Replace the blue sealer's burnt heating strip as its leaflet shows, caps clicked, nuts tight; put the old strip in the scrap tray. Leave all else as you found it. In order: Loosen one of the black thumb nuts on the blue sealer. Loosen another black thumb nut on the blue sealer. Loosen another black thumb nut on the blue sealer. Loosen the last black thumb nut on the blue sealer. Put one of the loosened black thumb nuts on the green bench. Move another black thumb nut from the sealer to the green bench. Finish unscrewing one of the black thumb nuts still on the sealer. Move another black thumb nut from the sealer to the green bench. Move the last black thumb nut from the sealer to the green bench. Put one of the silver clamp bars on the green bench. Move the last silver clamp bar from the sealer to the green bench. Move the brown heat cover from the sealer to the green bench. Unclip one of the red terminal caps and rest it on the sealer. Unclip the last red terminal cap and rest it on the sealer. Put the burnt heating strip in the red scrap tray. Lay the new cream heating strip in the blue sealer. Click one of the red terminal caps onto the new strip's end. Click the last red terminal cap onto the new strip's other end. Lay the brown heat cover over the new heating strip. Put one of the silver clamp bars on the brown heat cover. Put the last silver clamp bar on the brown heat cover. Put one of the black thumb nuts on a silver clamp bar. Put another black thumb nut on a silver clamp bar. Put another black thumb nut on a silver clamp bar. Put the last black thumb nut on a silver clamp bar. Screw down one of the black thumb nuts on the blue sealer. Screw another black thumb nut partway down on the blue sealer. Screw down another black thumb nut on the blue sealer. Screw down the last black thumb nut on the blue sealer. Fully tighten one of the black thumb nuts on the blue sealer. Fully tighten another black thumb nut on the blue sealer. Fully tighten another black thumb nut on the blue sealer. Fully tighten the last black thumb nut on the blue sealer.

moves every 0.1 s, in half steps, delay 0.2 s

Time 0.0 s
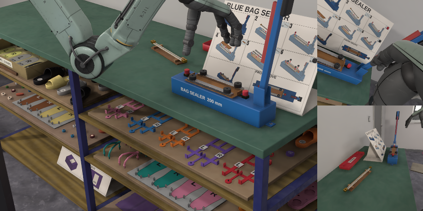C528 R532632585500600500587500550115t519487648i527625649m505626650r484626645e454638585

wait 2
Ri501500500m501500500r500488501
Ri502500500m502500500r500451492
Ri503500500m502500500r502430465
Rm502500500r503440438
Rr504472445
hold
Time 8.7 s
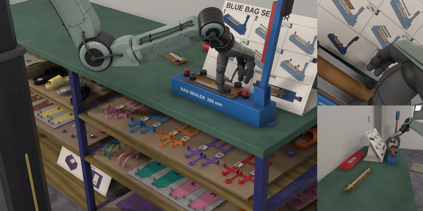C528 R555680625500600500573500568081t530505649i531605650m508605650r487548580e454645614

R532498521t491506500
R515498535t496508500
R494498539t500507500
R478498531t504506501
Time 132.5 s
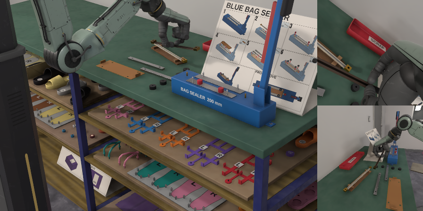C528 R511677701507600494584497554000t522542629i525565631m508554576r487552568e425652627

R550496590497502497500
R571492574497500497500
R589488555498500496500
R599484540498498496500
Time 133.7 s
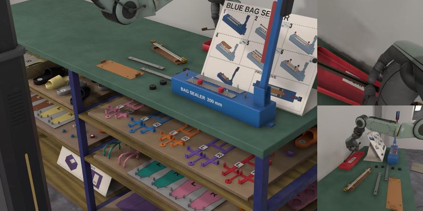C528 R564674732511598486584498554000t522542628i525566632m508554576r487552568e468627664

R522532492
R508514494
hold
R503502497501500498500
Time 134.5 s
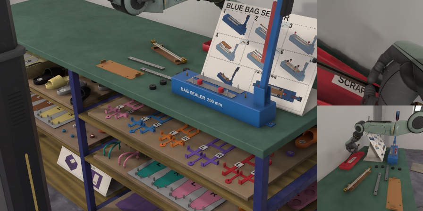C528 R573681731513598486583497555000t522542628i525566632m508554576r487552568e475620666

R500524500
R500532500
R500530500
R499530502
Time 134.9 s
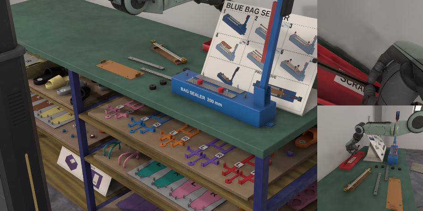C528 R573685731513598486583497555000t522542628i525566632m508554576r487552568e475620666

R499530502
R500528500
R500524500
R500518500
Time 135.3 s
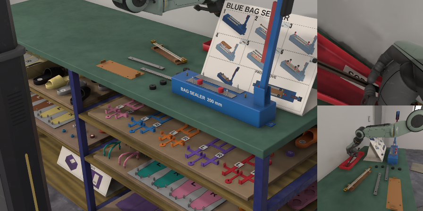C528 R573692731513598486583497555000t522542628i525566632m508554576r487552568e476619667

R498516499
R498512499
R500508500t501504498
Rm500500502r500499501
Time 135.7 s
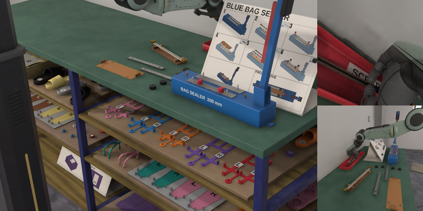C528 R573696731513598486583497555000t523542628i525566632m508554576r487552568e477617667

hold
hold
R505500504m500499502r500499502
R509502508
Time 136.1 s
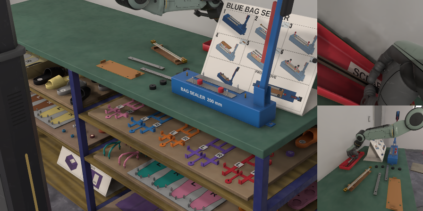C528 R573697731513598486583497555000t523542628i525566632m508554577r487551568e478617668

R508504509
R503506505t501503499i500497498
Rt500501499i500499499
R500498500t500499500i500501500m500500499r500500499
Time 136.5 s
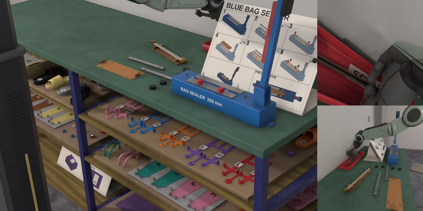C528 R574698733513598486583497555000t523542628i525566632m508553579r487550570e481612670

R500496500
Rt500499500i500501500
Rt500498500i500502500m500500501r500500501
Rt500495500i499507499m500499506r500499505
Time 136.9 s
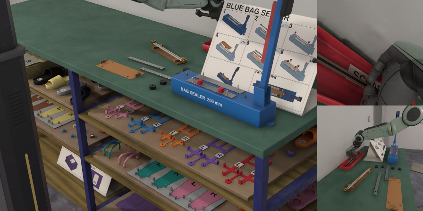C528 R574697733513598486583497555000t523541628i525567632m508553578r487550569e481612670

Rt500496500m500500507r500499507
Rt500498500m500500507r500499507
R501496498t500501501m500500506r500499505
R500492500t500501500
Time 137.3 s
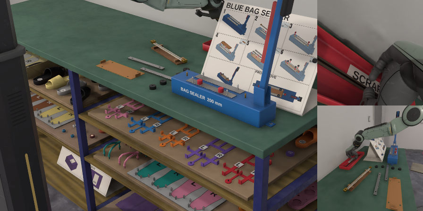C528 R574697733513598486583497555007t522537628i524573631m508552584r487549575e481612670

R500484500t500502500r500500502
R497476500t500501500
R484472500502500501500
R470470499
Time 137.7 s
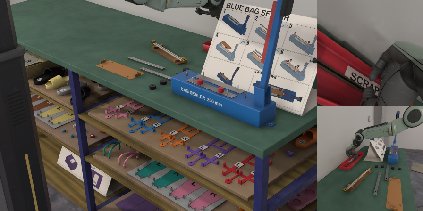C528 R575695733513598486583497555006t522538629i524574631m508552589r487548579e480613670

R456474497502502504500
R439478499503502505500
R433484500502502504500
R448496501502502504500
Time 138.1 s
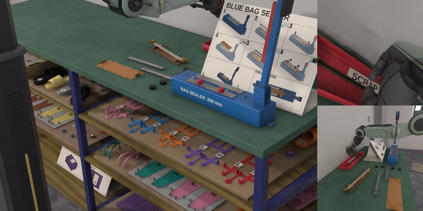C528 R568689733512598487584497555005t522539629i524574631m508552589r487549580e473622666

R467504502
R484506500
hold
R500500500
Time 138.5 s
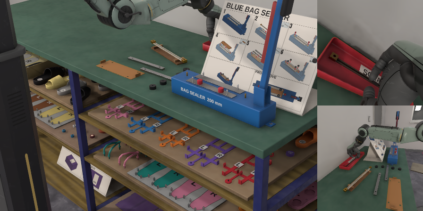C528 R556688733510599489584498554005t522539629i524574631m508552589r487549580e464630662

hold
Ri499501501
Rt500495507i499508509m499500508
Rt500479517i500525518m498507530
Rt501462519i502539517m498535552
Rt500456511i504537508m500561549
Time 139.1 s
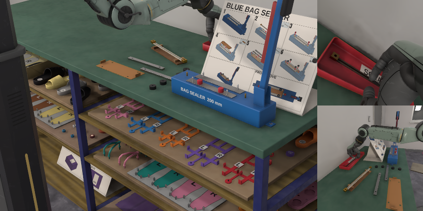C528 R556688733509599489584498554007t522538630i523576634m508552591r487549580e464630662

Rt498470502i507525500m500563528
Rt497485498m503538507
Rm502518500
Rm501507500
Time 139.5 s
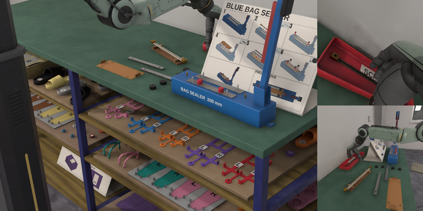C528 R556688733509599489584498554103t522492649i527621650m507607649r487549580e464630662

hold
Rt500502501i500498501m500499501
R497498500t500508501i500494501m500494500
R494496501502500501500t500512501i500491501m500491500
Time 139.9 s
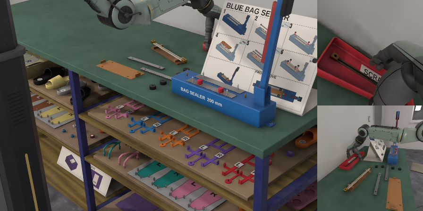C528 R556688733509599489584498554115t520487647i530625649m508625650r487549580e464630662

R492496501t500512501i501491500m500490500
R487498500502502501500i501494498m500490500
R482496503t500505499i500494499m500489500
R478496505502500501500t499503498i500492500m500489500
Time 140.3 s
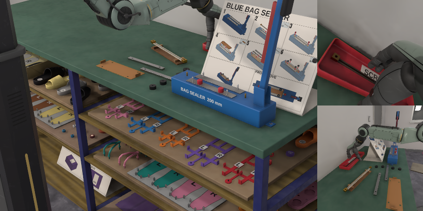C528 R555687733509599490584498554098t520498650i530614651m508617650r487549580e463631661

R473496504502500501500t499506499i500490500m500489500
R469496503500502503500t500508500i500489500m500489500
R468496505t500510500i500490500m500489500
R467496506503500503500t500511500i500490500m500489500
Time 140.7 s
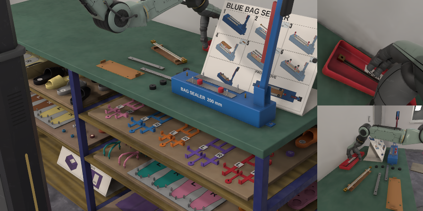C528 R550686734508599491585498553080t519505649i531605650m508603650r487549580e460633660

R465500505t500510500i500489500m500489500
R465498505502502501500t500510500i500489500m500489500
R467498506502502501500t500510500i500489500m500489500
R467500506t500510500i500489500m500495500
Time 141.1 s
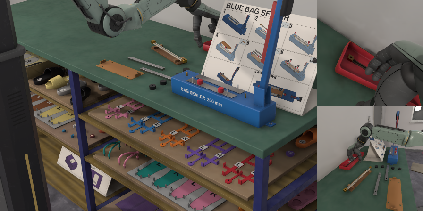C528 R543686735506600492585498553054t519517649i531592650m508589650r487549580e456636659

R465498508500500503500t500510500i500494500m500495500
R465500505502502504500t500511500i500494500m500496500
R466500503t500503499i500497499m500496499r500500499
R465500505502500501500i500498500m500498500r500499500
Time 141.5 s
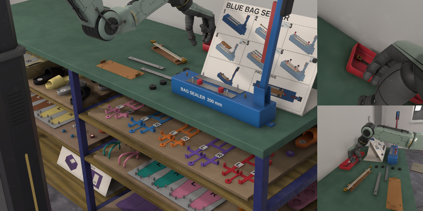C528 R535685737505600493586499552030t519529649i531578650m508579650r487549580e451638658

R464500507502500501500t500502500i500499500
R467500506502500501500t500503500i500499500m500499500r500500501
R467500506503502503500t501507499i500497499m500497499r500501497
R465504505t500501500i500500499m501500500r500501500
